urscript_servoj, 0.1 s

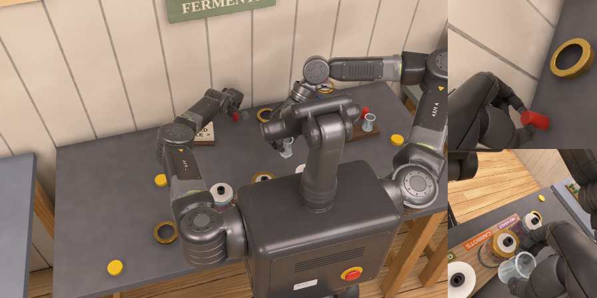R joints 113 42 -103 113 134 -61 -53, 333 -67 236, -2 -1 -100, -40 92 0, 28, tips 15 25 124, 23 69 125, 6 67 125, -10 43 56, -22 42 51. L joints 83 7 -106 44 89 -23 -7, 698 -2 44, 27 0 -96, -68 71 -19, 6, tips 15 -31 124, 16 -60 125, 7 -45 63, -10 -43 56, -22 -42 51. Torso joints 307. Base. Camera -426 250 1134, 65 -12 -75, -23 -97 -5
servoj([1.9660, 0.7331, -1.8036, 1.9724, 2.3412, -1.0657, -0.9332]) # right
rq_move(181) # right
set_thumb([0.015, 0.025, 0.124]) # right
set_index([0.023, 0.069, 0.125]) # right
set_middle([0.006, 0.067, 0.125]) # right
set_ring([-0.010, 0.043, 0.056]) # right
set_little([-0.022, 0.042, 0.051]) # right
servoj([1.4403, 0.1157, -1.8482, 0.7617, 1.5604, -0.3942, -0.1189]) # left
rq_move(238) # left
set_thumb([0.015, -0.031, 0.124]) # left
set_index([0.016, -0.060, 0.125]) # left
set_middle([0.007, -0.045, 0.063]) # left
set_ring([-0.010, -0.043, 0.056]) # left
set_little([-0.022, -0.042, 0.051]) # left
set_torso([0.307])
set_base([0.000, 0.000, 0.0000])

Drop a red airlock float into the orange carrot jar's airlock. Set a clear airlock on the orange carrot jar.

servoj([1.9438, 0.5860, -1.7615, 1.9698, 2.3661, -1.0492, -0.9593]) # right
rq_move(221) # right
set_thumb([0.017, 0.045, 0.118]) # right
set_index([0.023, 0.060, 0.123]) # right
set_middle([0.006, 0.058, 0.122]) # right
set_little([-0.022, 0.042, 0.050]) # right
servoj([1.4416, 0.1161, -1.8492, 0.7639, 1.5588, -0.3939, -0.1158]) # left
rq_move(255) # left
set_thumb([0.017, -0.051, 0.117]) # left
set_index([0.019, -0.042, 0.118]) # left
set_ring([-0.010, -0.042, 0.056]) # left
set_little([-0.021, -0.041, 0.052]) # left
